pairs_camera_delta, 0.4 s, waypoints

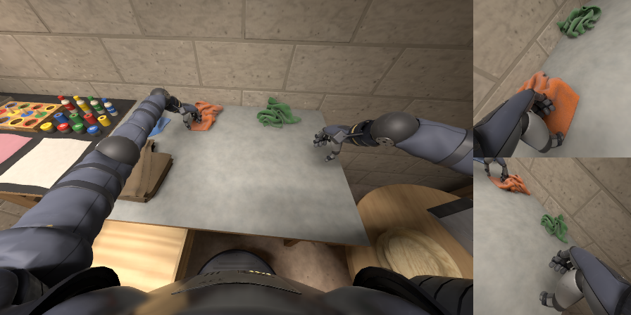R 301 -23 553, 0 61 80, -17 -78 60, 50, tips 15 14 124, 21 79 125, 4 79 126, -12 80 122, -27 82 109. L -220 -173 813, 0 60 80, -62 62 -47, 44, tips 15 -18 124, 21 -77 125, 4 -76 125, -12 -77 121, -28 -79 109. Base. Head 0 53. Camera 1364, 0 -61 -80

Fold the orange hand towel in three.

R: position x=+0 y=+0 z=+0 grip=+1 thumb thumb_x=+0 thumb_y=+0 thumb_z=+0 index index_x=+0 index_y=+0 index_z=+0 ring ring_x=+0 ring_y=+0 ring_z=+0 little little_x=+0 little_y=+0 little_z=+0 | L: position x=+0 y=+3 z=+4 grip=+1 thumb thumb_x=+0 thumb_y=+0 thumb_z=+0 middle middle_x=+0 middle_y=+0 middle_z=+0 ring ring_x=+0 ring_y=+0 ring_z=+0 little little_x=+0 little_y=-1 little_z=+0 | base forward=+0 left=+0 turn_left=+0.0 | head pan=-0.1 tilt=+0.0
